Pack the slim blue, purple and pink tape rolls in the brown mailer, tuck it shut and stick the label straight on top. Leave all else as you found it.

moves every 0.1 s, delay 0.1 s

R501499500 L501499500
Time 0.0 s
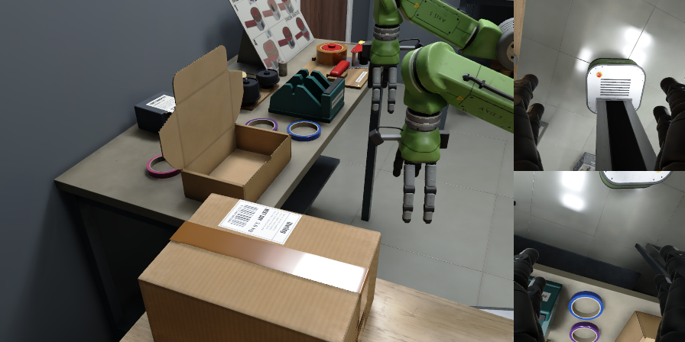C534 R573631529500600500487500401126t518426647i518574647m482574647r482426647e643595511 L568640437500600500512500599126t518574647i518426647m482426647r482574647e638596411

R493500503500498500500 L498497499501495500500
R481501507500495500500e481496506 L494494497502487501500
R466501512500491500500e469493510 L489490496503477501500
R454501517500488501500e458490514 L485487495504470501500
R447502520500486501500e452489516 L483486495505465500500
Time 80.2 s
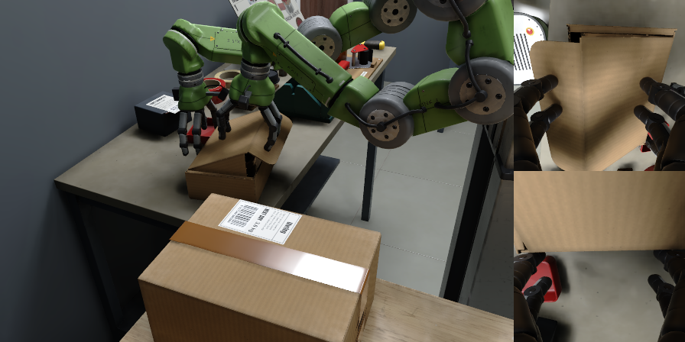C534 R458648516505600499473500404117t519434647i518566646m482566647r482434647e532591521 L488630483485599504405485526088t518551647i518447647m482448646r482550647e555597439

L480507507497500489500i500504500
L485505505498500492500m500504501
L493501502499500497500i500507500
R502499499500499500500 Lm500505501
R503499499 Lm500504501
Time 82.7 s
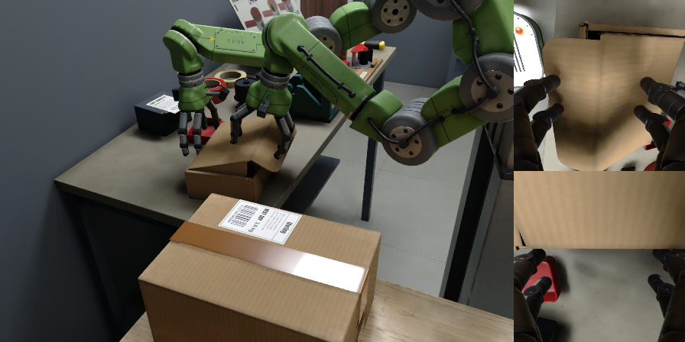C534 R458648516505600499474500404116t519434647i518566647m482566647r482434647e532591521 L494634481474596507407473526085t518551647i518450647m482450647r482550647e565604431

L493507503501500503500
L493506502
L493504502m500501500
L493503502i500500499
L493501502m500503500
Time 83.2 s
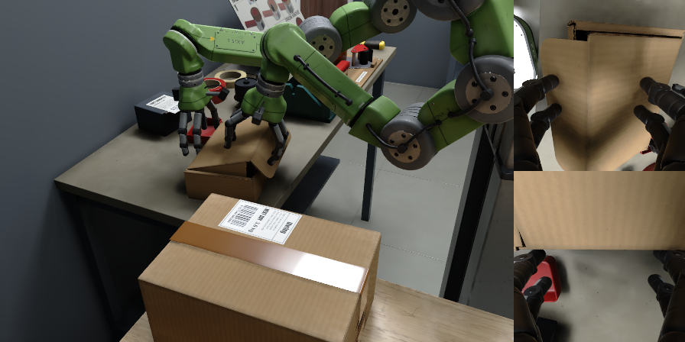C534 R458648516505600499473500404116t519434647i518566647m482566647r482434647e532591521 L490637482471595508408470525087t518551647i518448647m482447647r482550647e564606432

L494497502500500500500i500502500m500504500
L495495502500500499500i500503500m500506500
L495492502500500498500i500504500
L495490502m500507500
L494488502499500499500i500505501m500508501
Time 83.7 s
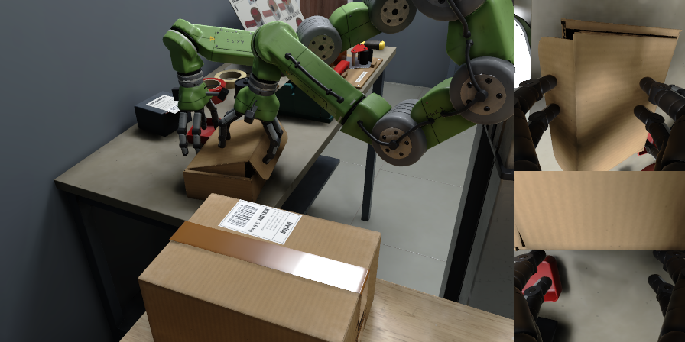C534 R458648517505600499473500404116t519434647i518566647m482566647r482434647e532591521 L487636483473596508407472526088t518551647i518447646m482446646r482550647e561605434

L494489502499500498500
L492489502499500497500m500508501
L492491502499500497500
L494494502i500505501m500508501
L498498501500499500500i500505500m500509500
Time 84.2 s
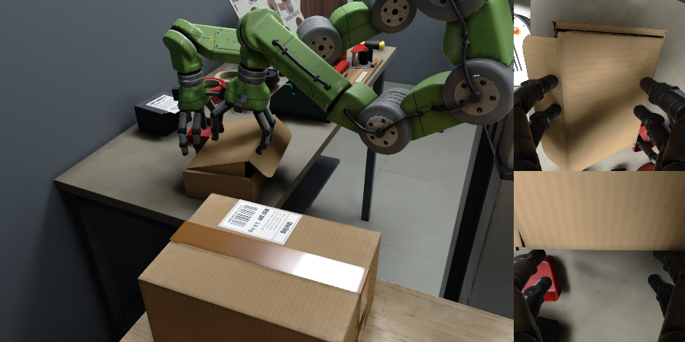C534 R458648517505600499473500404116t519434647i518566647m482566647r482434647e532591521 L484631484478597506406477526087t518551647i518448647m482447646r482550647e555600438

hold
hold
hold
hold
Li500501501
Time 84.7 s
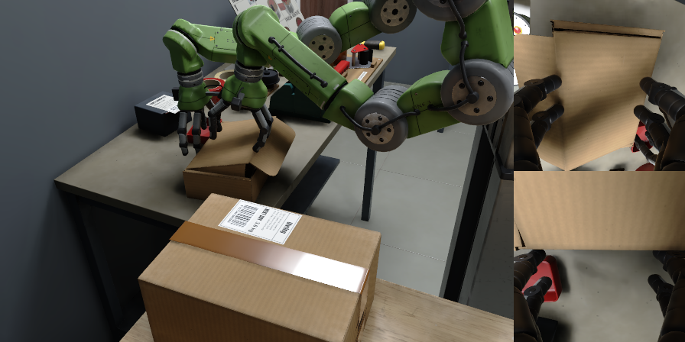C534 R458648517505600499473500404116t519434647i518566647m482566647r482434647e532591521 L483631484479598506406478525084t518551647i518451647m482450646r482550647e554600439

Li500500501m500505501
L501497500i500499500m500502501r500501499
L501493500500500502500i500499500m500501501
Ri500500499 L506490498501500503500t500501500i500497500m500500501r500502500
L518491494501500504500i500497500m500499500r500502500
